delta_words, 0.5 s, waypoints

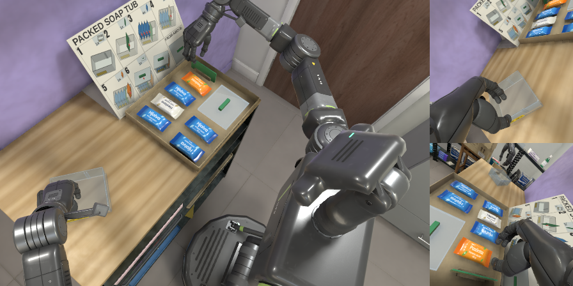R 38 756 746, 0 100 -1, -73 -1 -68, 29, tips 15 23 124, 24 65 126, 6 68 125, -10 40 67, -21 39 60. L -261 770 205, 0 100 0, 32 0 -95, 31, tips 15 -23 124, 24 -69 126, 7 -69 125, -10 -40 66, -21 -39 60. Base. Camera 1733, 12 88 47, 99 -13 0

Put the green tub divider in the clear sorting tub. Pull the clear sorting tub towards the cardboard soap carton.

R right 35 down 53 away 35 ccw 11 close 15t500512499i499494499m500492499r500500498l500500498 L left 1 down 32 near 6 cw 1 close 10t500496500i500503499m500503500r500500499l500499500 B500500500
